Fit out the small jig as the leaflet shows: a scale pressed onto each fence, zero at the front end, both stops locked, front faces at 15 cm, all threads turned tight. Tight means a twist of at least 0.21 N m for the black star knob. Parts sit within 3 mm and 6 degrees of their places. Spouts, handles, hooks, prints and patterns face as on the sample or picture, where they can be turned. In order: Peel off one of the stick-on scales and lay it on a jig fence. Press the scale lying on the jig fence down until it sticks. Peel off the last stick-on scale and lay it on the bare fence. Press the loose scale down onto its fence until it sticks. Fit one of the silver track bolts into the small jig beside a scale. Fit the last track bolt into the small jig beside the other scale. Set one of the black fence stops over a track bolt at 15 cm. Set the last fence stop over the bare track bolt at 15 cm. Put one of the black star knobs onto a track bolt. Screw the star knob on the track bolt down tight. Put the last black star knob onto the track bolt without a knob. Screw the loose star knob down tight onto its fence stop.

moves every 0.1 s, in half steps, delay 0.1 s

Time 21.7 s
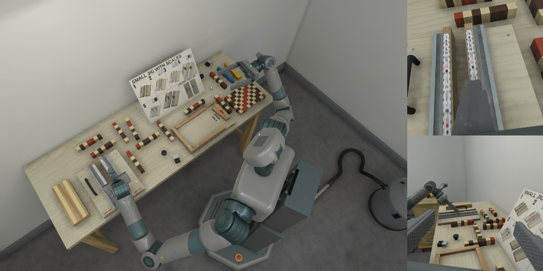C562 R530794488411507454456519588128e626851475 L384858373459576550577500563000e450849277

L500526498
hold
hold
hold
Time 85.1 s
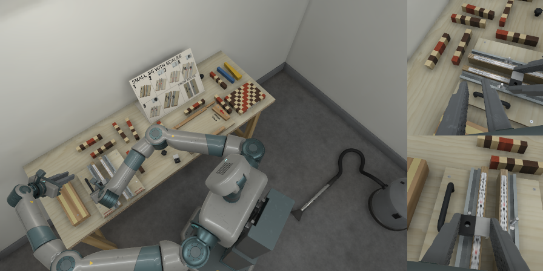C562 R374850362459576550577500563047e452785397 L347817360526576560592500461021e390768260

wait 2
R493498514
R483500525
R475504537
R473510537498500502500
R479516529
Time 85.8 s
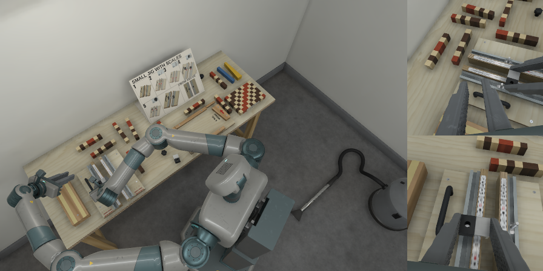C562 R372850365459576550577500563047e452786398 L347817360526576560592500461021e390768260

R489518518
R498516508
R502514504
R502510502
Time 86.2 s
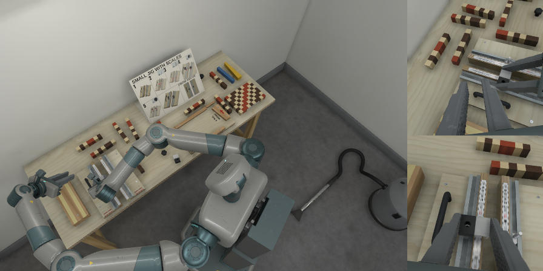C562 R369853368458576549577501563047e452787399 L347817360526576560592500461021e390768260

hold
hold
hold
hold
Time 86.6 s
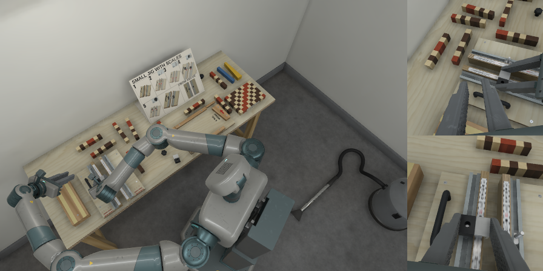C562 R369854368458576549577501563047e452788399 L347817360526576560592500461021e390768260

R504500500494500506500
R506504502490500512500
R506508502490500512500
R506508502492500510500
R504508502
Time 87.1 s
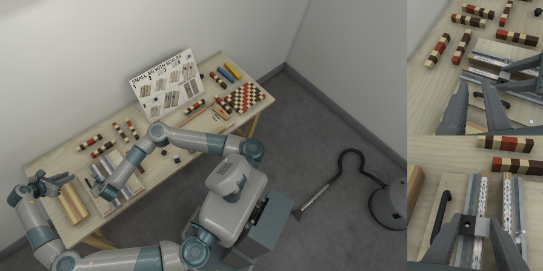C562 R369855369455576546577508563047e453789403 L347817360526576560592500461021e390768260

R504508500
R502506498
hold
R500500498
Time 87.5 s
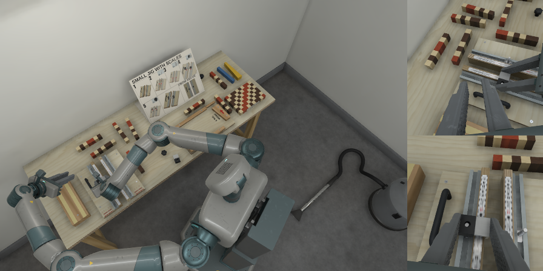C562 R369857368454576545577509563047e454790403 L347817360526576560592500461021e390768260

hold
R500500498502500498500
R500502498504500496500
R500506500506500494500
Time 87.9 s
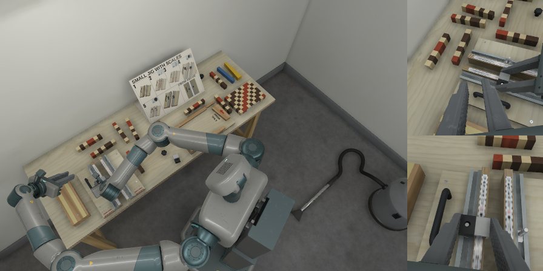C562 R369857368455576546577508563047e453790402 L347817360526576560592500461021e390768260

R502508500506500492500
hold
hold
hold
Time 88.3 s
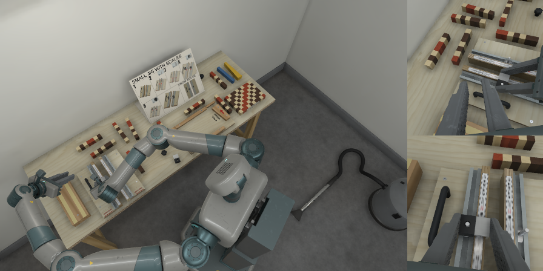C562 R369858368458577548577503563047e453791399 L347817360526576560592500461021e390768260

hold
R502500502502500498500
R502502502
R502504502
R502504502502500498500
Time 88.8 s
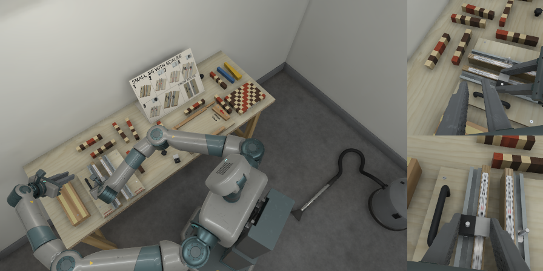C562 R369859368458577549577502563047e453791398 L347817360526576560592500461021e390768260

hold
hold
hold
hold
R502498502500500500510
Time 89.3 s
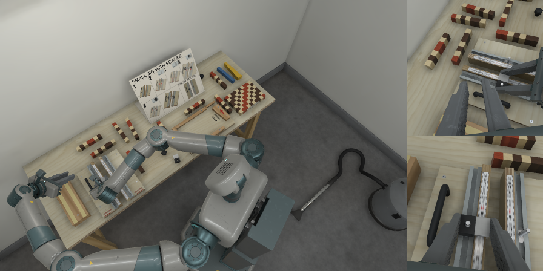C562 R369860369459577549577501563047e452791398 L347817360526576560592500461021e390768260

hold
hold
hold
R506486498
R508466494
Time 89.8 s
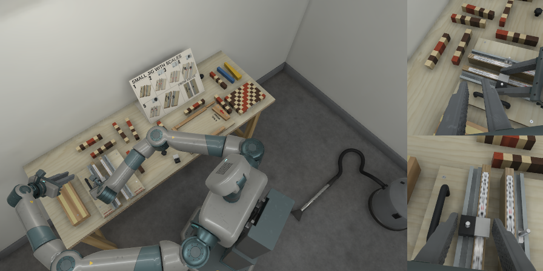C562 R369860369459577549577501563057e452791398 L347817360526576560592500461021e390768260

R516448501
R525440515
R540442542e512460557 Le498504510
R555446572e522458591
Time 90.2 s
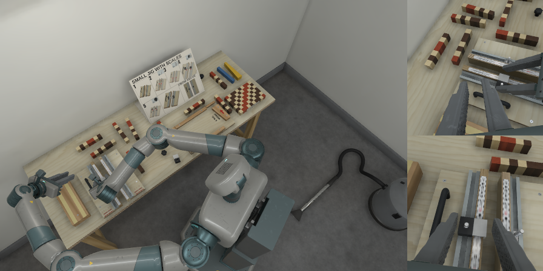C562 R371853369459577549577501563057e453786402 L347817360526576560592500461021e390768260

R568454601 L518500507500502500540
R575460617 L545506518500506500500
R581468625 L579514531500514500500
R581472627 L610522542500520500500e500502498
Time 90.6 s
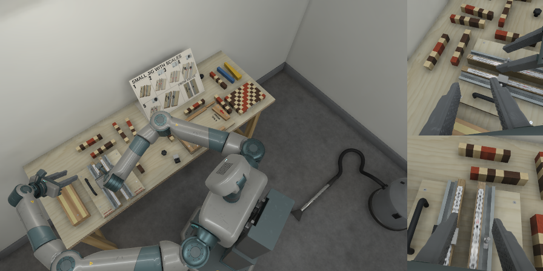C562 R380846383458577549577501564057e459781421 L350818362527576559591500459061e390768259

R581476629 L632530549500526500500
R581480631 L644536554500528500500
R581484631 L650540554500530500500
R579486631e590484616 L650544554500530500500
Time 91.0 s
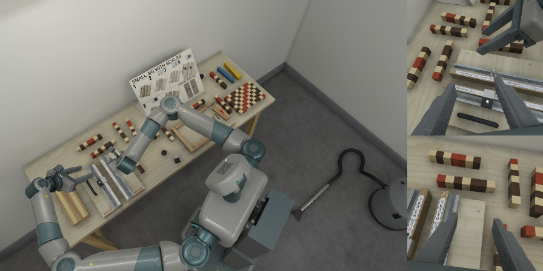C562 R392843403458577549577501564057e471778440 L368822369534576555585500448061e390769259

R579486631e592484606 L650542556500530500500
R579486631e600486604 L648544554500530500500
R579488631e608488600 L648546554500530500500
R579490631e612492594 L648546554500530500500e494516562
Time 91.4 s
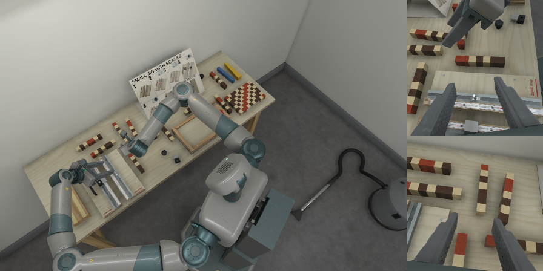C562 R403841422459577549577501563057e486775457 L390829377541577549576500436061e389771264

R579492631e621494591 L648546554500530500500
R579490631e625496585 L646546554500530500500
R579492631e627498577 L646546554500530500500
R579494631e631500571 L646548552500530498500
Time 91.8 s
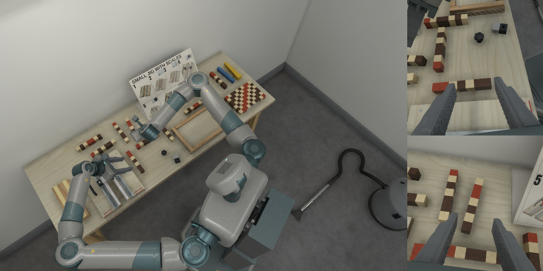C562 R415840442459577549577501563057e504774470 L412837385548577542565500424061e389773274

R573496621e622504559 L646550552500530498500
R562496604e606502546 L644552552500530500500
R547496576 L642552550500530500500
R528496545 L642554550502530500500
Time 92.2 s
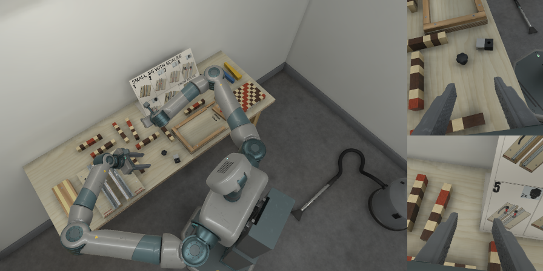C562 R426840460459577549577501563057e522774478 L434845393555577534553500415061e390776290

L630552545502528500500
L613548538502524500500
L583534527500518500500
L549520514
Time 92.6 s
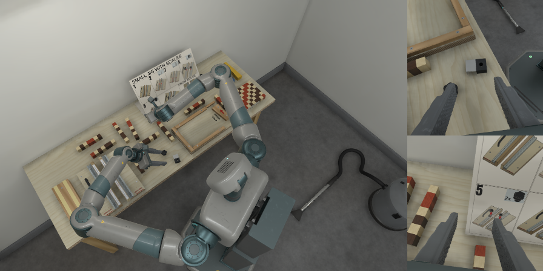C562 R428839464459577549577501563057e525774479 L453853401559577526540500408061e393781304

L524508505
hold
hold
hold
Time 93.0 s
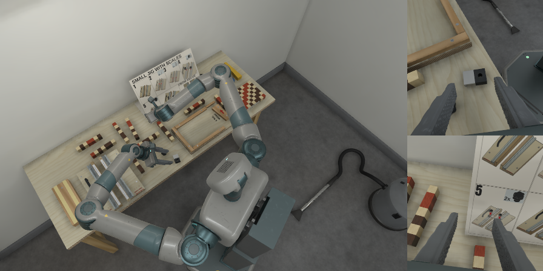C562 R428839464459577549577501563057e525774479 L458855402560577523537500407061e393782307

L502498498
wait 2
R500498494 L502496498
R498498494
hold
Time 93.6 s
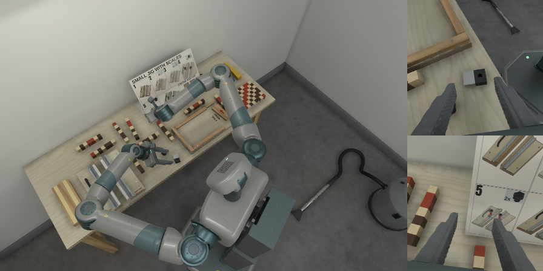C562 R428839464459577549577501563057e525774479 L458854402560577523537500407061e393782307

hold
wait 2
L514514503502498500500
L528532509
L540548514
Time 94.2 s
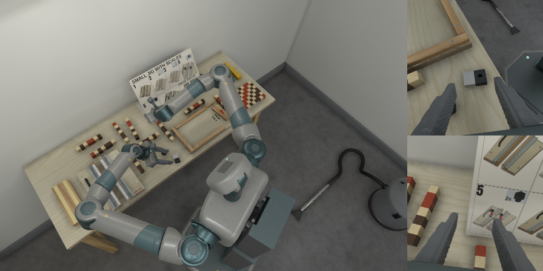C562 R428839464459577549577501563057e524774479 L458855402560577524537500407061e394783308

L541552516500498500500
L538548513e513526533
L532540511e511518528
L528532509
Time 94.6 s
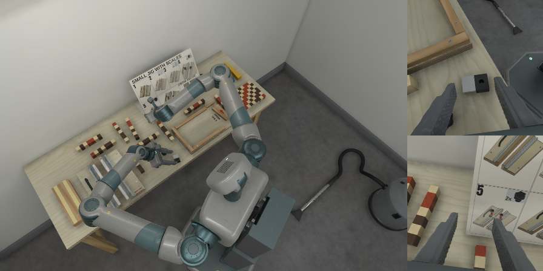C562 R428839464459577549577501563057e524774479 L464863405560576524538500407061e395787313

L524528505
L518516505
L510510500
hold
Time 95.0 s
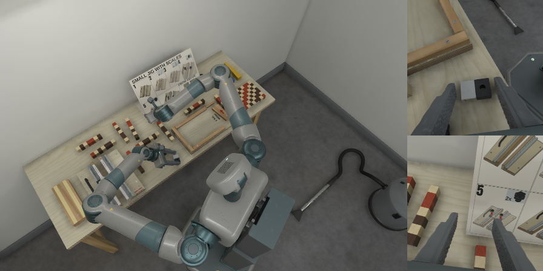C562 R428839464459577549577501563057e524775479 L468867406560577525538500408061e397788315

hold
hold
hold
L502498498500500500460
L502498498500500500460
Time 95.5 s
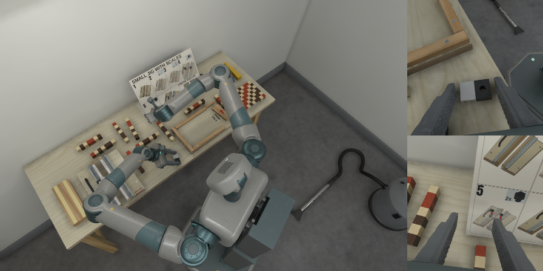C562 R428839464459577549577501563057e524775479 L468868406559577525538500408061e397788315

L502498498500500500460
L500498496502500500490
L500486496502500500490
L500464496500500500490
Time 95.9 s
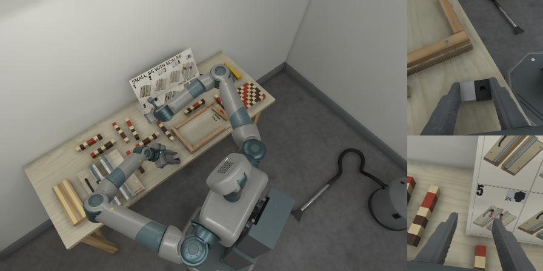C562 R428839464459577549577501563057e524775479 L468867406560576525538500408046e397788315

L496446496500496500500
L488438494500488500500
L474440489500478500500
L459448482500466500500
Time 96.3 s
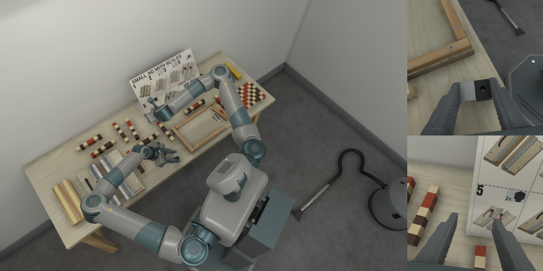C562 R428839464459577549577501563057e524775479 L467860406558577527542500409046e395782313

L445454478500458500500
L437462476500452500500
L433466473500450500500e487424429
L429470471500450500500e493420436
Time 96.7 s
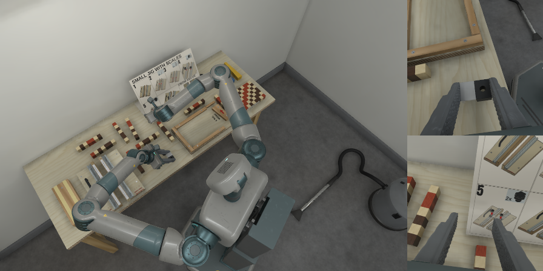C562 R428839464459577549577501563057e524775479 L458854403550577540562500422046e393772302

L427472471500450500500
L427476471500450500500
L427478469500450500500
L427478469500450500500e514420460
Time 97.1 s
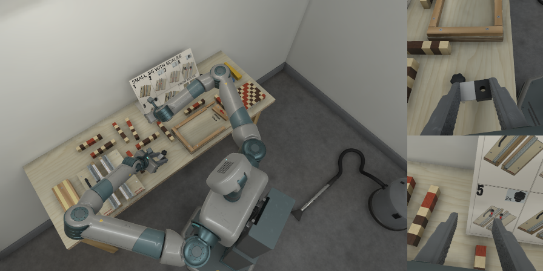C562 R428839464459577549577501563057e524775479 L446850399538577552580500441046e393758294

L427478467500450500500e508444452
L427480467500450500500e495488436
L425482465500450500500
L425486465500448500500
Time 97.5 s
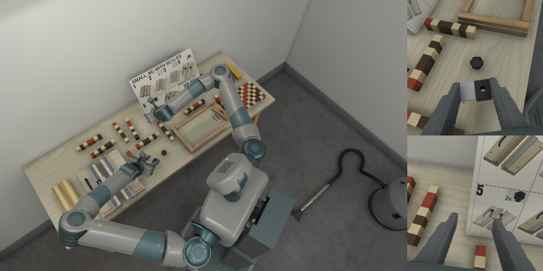C562 R428839464459577549577501563057e524775479 L435847394523577559593500463046e393752285

L423486467502448500500
L423488467502448500500
L421488467502448500500e490542438
L421490465500448500500e494534448
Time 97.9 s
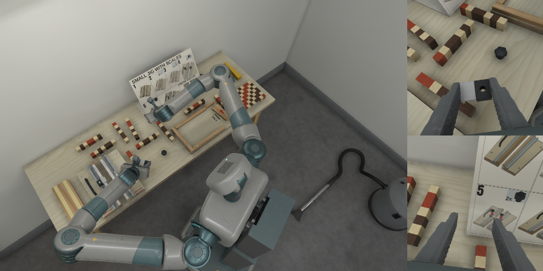C562 R428839464459577549577501563057e524775479 L423846390507577564599500489046e391760274

L421490463500448500500e496532452
L421492463500448500500e496530456
L421494463500448502500e495528462
L421496461500448502500e497524470
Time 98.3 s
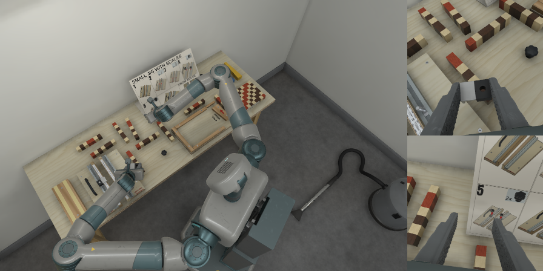C562 R428839464459577549577501563057e524775479 L411845384490577563599500516046e390764267

L421500461500448502500e497524476
L421502461502448502500e499522484
L423506461500450500500
L426512459500450500500
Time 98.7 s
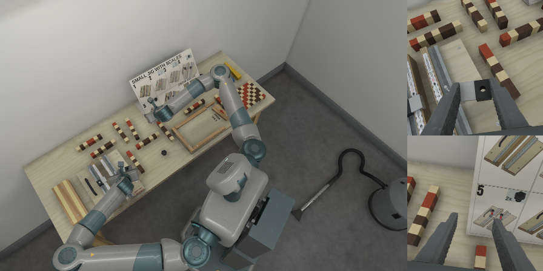C562 R428839464459577549577501563057e524775479 L399845379473577558591500541046e390767263

L429518461500454500500
L439526466500460502500
L455528474500470502500
L473518483
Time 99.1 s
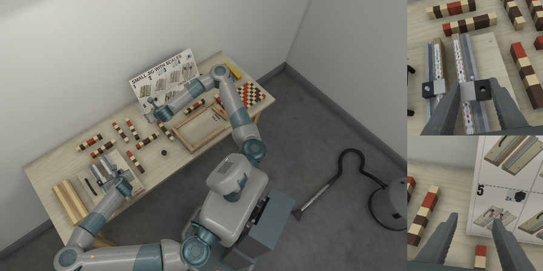C562 R428839464459577549577501563057e524775479 L389849374461577551580500560046e390772262

hold
L496502496
hold
hold
hold
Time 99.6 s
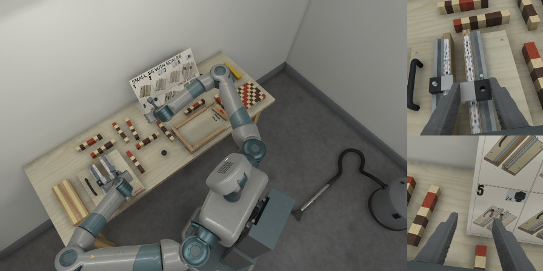C562 R428839464459577549577501563057e524775479 L387850373459576550577501563046e389773262

hold
L492498512e499494516
L481498525e497494522
L473500537502498498500e497496532
L470506541e497502536
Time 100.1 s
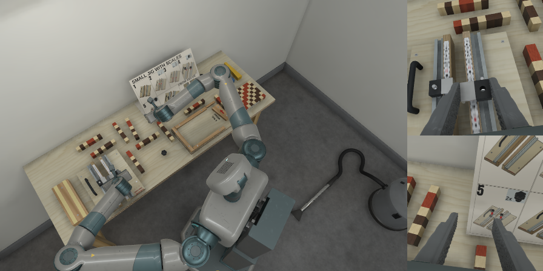C562 R428839464459577549577501563057e524774479 L385850375459577549577501563046e389772265

L477512531
L487516520
L496516508
L500516502
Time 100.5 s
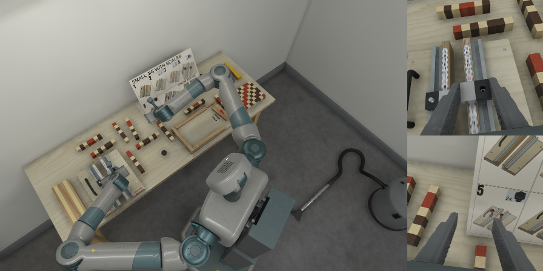C562 R428839464459577549577501563057e524774479 L382853380459577550577500564046e389773268

hold
hold
hold
hold
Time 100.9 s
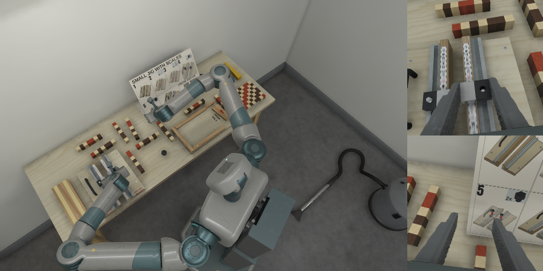C562 R428839464459577549577501563057e524774479 L382854380459576550577500564046e389775268

L500502496504500494500
L498506496510500488500
L498508496511500486500
L498510496
L500510496506502494500
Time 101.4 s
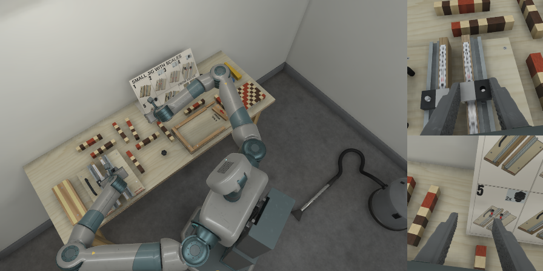C562 R428839464459577549577501563057e524774479 L382855379463576553577492564046e389777265

L502508498
L504504500502500500500
L504502500
hold
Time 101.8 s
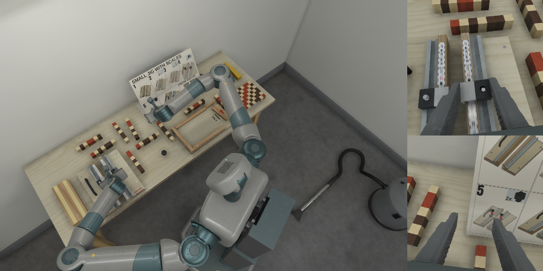C562 R428839464459577549577501563057e524774479 L382857379464576554577491563046e389778264

L504500500
L504502500498500502500
L504504500496500506500
L504506500494500508500
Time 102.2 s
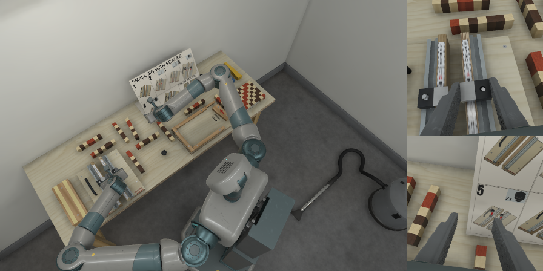C562 R428839464459577549577501563057e524774479 L382857379463576553577492564046e389779265

L504508500494500508500
L502506500494500506500
hold
hold
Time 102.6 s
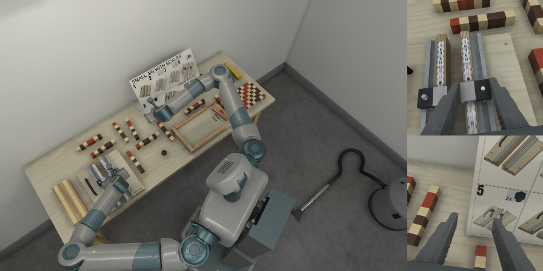C562 R428839464459577549577501563057e524774479 L382858380460577551577498564046e389779268

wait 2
L502500498500500502500
L502502498498500504500e500498512
L502504498e500498512
L502504498
